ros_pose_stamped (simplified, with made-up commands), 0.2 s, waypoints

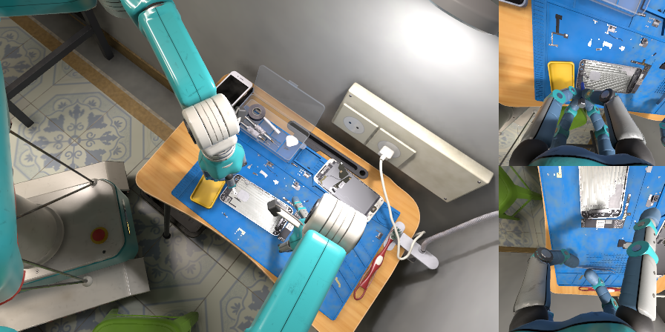R 640 -271 81, 0 0 -100, 99 -14 0, 16, tips 0 -15 111, 93 0 111, 0 14 111, -95 0 110. L 535 -87 92, 8 -7 -99, 99 8 8, 3, tips 0 8 122, 8 0 123, 0 -8 123, -9 0 123. Base. Camera 474 -329 785, 15 33 -93, 95 -30 5
right_pose: {position: {x: 0.6403, y: -0.2713, z: 0.0807}, orientation: {x: -0.756, y: -0.655, z: 0.000, w: 0.002}}
right_gripper: {position: 0.0156}
right_thumb: {thumb_x: 0.0000, thumb_y: -0.0146, thumb_z: 0.1113}
right_index: {index_x: 0.0930, index_y: 0.0000, index_z: 0.1114}
right_middle: {middle_x: 0.0000, middle_y: 0.0145, middle_z: 0.1108}
right_ring: {ring_x: -0.0951, ring_y: 0.0000, ring_z: 0.1096}
left_pose: {position: {x: 0.5347, y: -0.0875, z: 0.0925}, orientation: {x: 0.680, y: 0.731, z: 0.003, w: 0.054}}
left_gripper: {position: 0.0032}
left_thumb: {thumb_x: 0.0000, thumb_y: 0.0081, thumb_z: 0.1224}
left_index: {index_x: 0.0081, index_y: 0.0000, index_z: 0.1227}
left_middle: {middle_x: 0.0000, middle_y: -0.0085, middle_z: 0.1230}
left_ring: {ring_x: -0.0094, ring_y: 0.0000, ring_z: 0.1233}
base: {forward: 0.0000, left: 0.0000, turn_left: 0.000}

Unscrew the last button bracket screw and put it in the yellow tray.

right_pose: {position: {x: 0.6404, y: -0.2713, z: 0.0803}, orientation: {x: -0.756, y: -0.655, z: 0.000, w: 0.002}}
right_gripper: {position: 0.0158}
right_index: {index_x: 0.0961, index_y: 0.0000, index_z: 0.1077}
right_middle: {middle_x: 0.0000, middle_y: 0.0147, middle_z: 0.1110}
right_ring: {ring_x: -0.0965, ring_y: 0.0000, ring_z: 0.1083}
left_pose: {position: {x: 0.5368, y: -0.0879, z: 0.0910}, orientation: {x: 0.462, y: 0.885, z: -0.012, w: 0.056}}
left_gripper: {position: 0.0000}
left_thumb: {thumb_x: 0.0000, thumb_y: -0.0014, thumb_z: 0.1165}
left_index: {index_x: -0.0075, index_y: 0.0030, index_z: 0.1132}
left_middle: {middle_x: 0.0010, middle_y: 0.0078, middle_z: 0.1137}
left_ring: {ring_x: 0.0085, ring_y: 0.0030, ring_z: 0.1124}
